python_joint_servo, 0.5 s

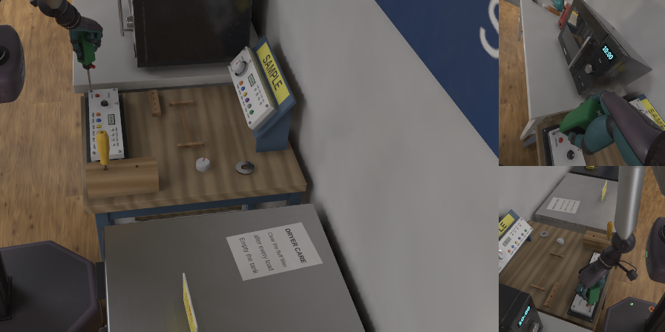R joints 0 39 40 139 25 -32 -42, 326 241 200, 0 2 -100, 74 67 2, 36, tips 21 21 124, 24 72 125, 6 72 125, -10 43 56, -22 42 51. Torso joints 884. Base. Camera 297 -1507 1209, 24 72 -65, 96 -27 5
arm.servo_j([-0.002, 0.676, 0.700, 2.431, 0.434, -0.554, -0.741])
arm.gripper.move(0.036)
arm.move_thumb(0.021, 0.021, 0.124)
arm.move_index(0.024, 0.072, 0.125)
arm.move_middle(0.006, 0.072, 0.125)
arm.move_ring(-0.010, 0.043, 0.056)
arm.move_little(-0.022, 0.042, 0.051)
torso.move(0.884)
base.move(0.000, 0.000, 0.000)

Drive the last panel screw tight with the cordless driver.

arm.servo_j([0.196, 0.564, 0.760, 2.486, 0.319, -0.429, -0.707])
arm.gripper.move(0.021)
arm.move_thumb(0.020, 0.061, 0.109)
arm.move_index(0.021, 0.052, 0.119)
arm.move_middle(0.006, 0.052, 0.117)
arm.move_ring(-0.010, 0.043, 0.055)
arm.move_little(-0.021, 0.041, 0.051)
torso.move(0.885)
